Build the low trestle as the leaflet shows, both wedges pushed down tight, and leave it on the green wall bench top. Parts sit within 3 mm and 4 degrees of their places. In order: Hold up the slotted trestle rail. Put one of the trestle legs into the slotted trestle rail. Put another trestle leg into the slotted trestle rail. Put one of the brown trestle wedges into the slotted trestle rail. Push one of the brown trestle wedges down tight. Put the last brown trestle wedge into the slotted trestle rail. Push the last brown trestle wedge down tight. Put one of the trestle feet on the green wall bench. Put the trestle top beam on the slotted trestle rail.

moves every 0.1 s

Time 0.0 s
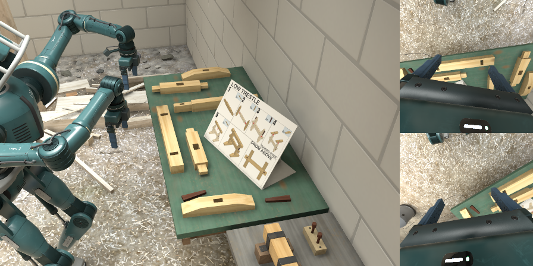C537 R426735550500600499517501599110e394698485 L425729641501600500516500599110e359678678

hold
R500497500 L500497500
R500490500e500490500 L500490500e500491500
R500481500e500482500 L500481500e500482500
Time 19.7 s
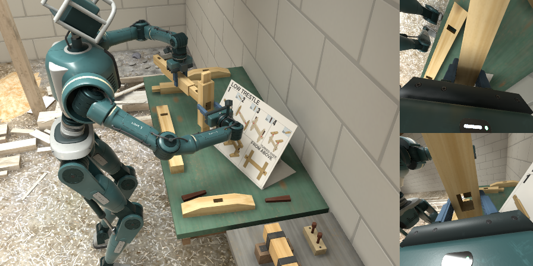C537 R504745622446498584584500554056e469735538 L477749668500600500584500554036e428708723

R495499511
R495499508
hold
hold
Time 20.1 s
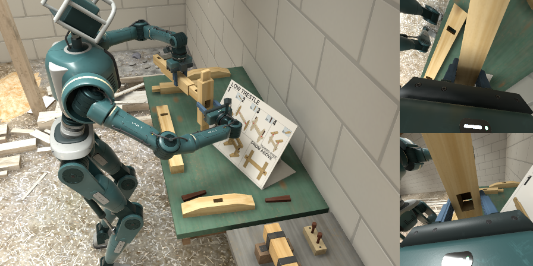C537 R503745624447498585585500553056e469735539 L476749669500600500584500554036e427708724

hold
R498499500
R500498496
R501498497
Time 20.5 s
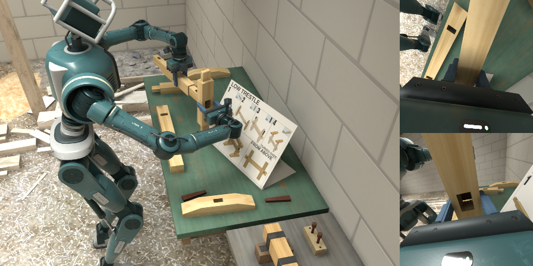C537 R503745623447498585585500553056e469735539 L477749668500600500584500554036e428708724

hold
R498500502
R497500504
R496500505
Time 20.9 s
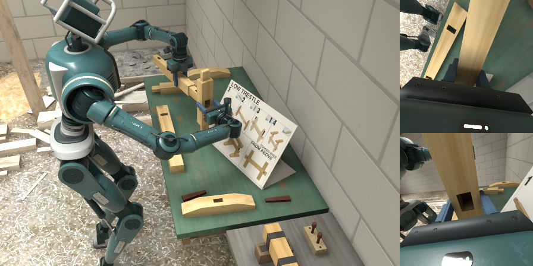C537 R503745624447498585585500553056e469735538 L477749668500600500584500554036e428708723

R497499505
R498499503
hold
hold
hold
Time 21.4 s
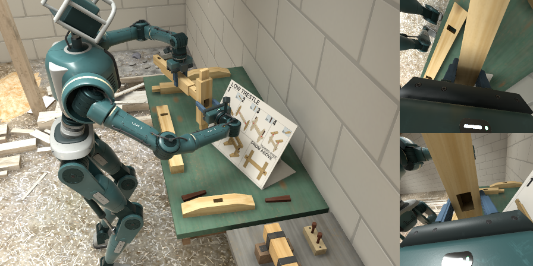C537 R502745625447498585585500553056e469735539 L477749668500600500584500554036e428708723

R494499509
R488499518
R483499526
R482499528
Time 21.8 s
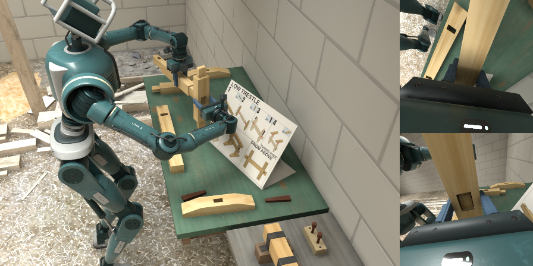C537 R498745632447498585585500553056e468737540 L477749668500600500584500554036e428708723

R481500528
R483500526
R486499520
R491499514
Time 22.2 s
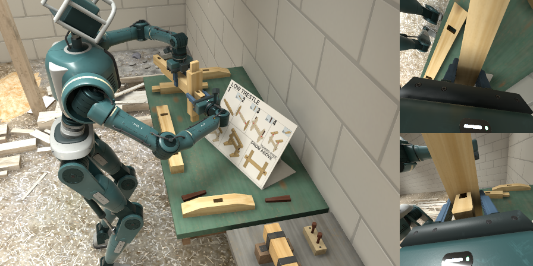C537 R491745642447498585585500553056e467739543 L477749668500600500584500554036e428708723

R495499507
hold
hold
hold
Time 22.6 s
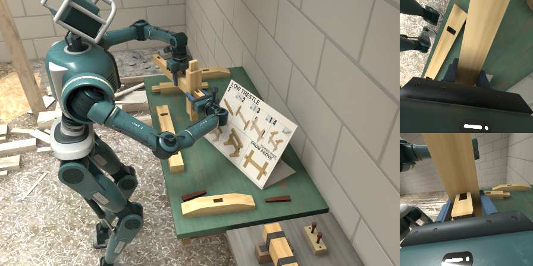C537 R491745643447499585585500553056e467739544 L476749669500600500584500554036e428708724

R497499503501500500534
hold
hold
R499500501
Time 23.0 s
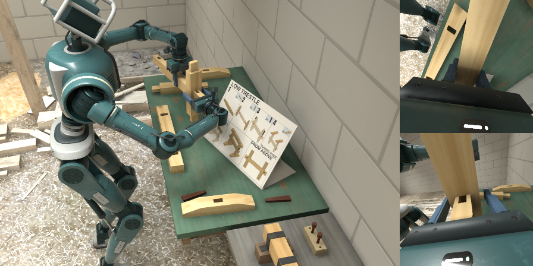C537 R490745644447498585585499553083e467739544 L476749668500600500584500554036e428708723

hold
hold
R503500494
R511501482
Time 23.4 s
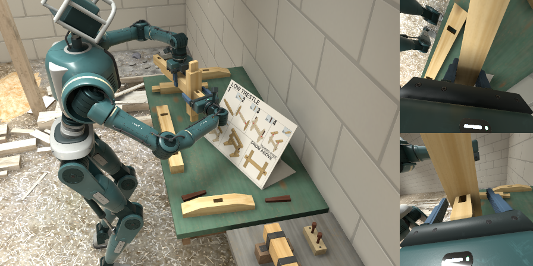C537 R491744643447498585585499553090e467739544 L476749668500600500584500554036e428708723

R522500468499501501500e503492485
R530498459499504504500e503491481
R530493463499508510500
R524488475500513518500
